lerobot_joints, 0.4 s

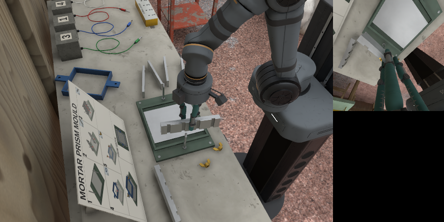R joints -34 55 7 139 -9 39 -24, 407 8 154, 0 1 -100, -14 -99 -1, 28. Torso joints 816. Base. Camera 669 530 894, -21 -61 -77, -95 31 1
{"j1.pos": -33.9, "j2.pos": 54.6, "j3.pos": 7.4, "j4.pos": 138.7, "j5.pos": -9.5, "j6.pos": 39.4, "j7.pos": -23.5, "grip.pos": 22, "t1.pos": 815.8, "forward.pos": 0.0, "left.pos": 0.0, "turn_left.pos": 0.0}

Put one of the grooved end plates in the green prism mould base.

{"j1.pos": -18.4, "j2.pos": 56.7, "j3.pos": 11.5, "j4.pos": 131.4, "j5.pos": -10.7, "j6.pos": 42.8, "j7.pos": -46.0, "grip.pos": 14, "t1.pos": 816.2, "forward.pos": 0.0, "left.pos": 0.0, "turn_left.pos": 0.0}
